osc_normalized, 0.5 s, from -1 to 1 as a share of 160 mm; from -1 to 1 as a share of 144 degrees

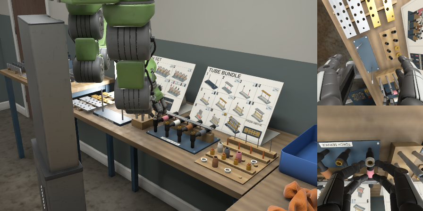R 405 252 948, 28 9 -96, -28 96 0, 21, tips 18 -18 147, 18 19 147, -18 13 145, -18 -13 145. L 302 588 1068, 0 0 -100, 100 -9 0, 126, tips 18 74 147, 18 -74 147, -18 -74 147, -18 74 147. Base. Camera -263 -995 1529, 44 82 -35, 88 -48 0

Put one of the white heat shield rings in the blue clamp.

[0.000, 0.000, 0.000, 0.000, 0.000, 0.000, 0.53, 0.000, -0.036, 0.004, 0.000, 0.044, 0.004, 0.000, 0.045, 0.003, 0.000, -0.045, 0.003, 0.000, 0.000, 0.000, 0.000, 0.000, 0.000, -1.00, 0.000, 0.000, 0.000, 0.000, 0.000, 0.000, 0.000, 0.000, 0.000, 0.000, 0.000, 0.000, 0.000, 0.000, 0.000]
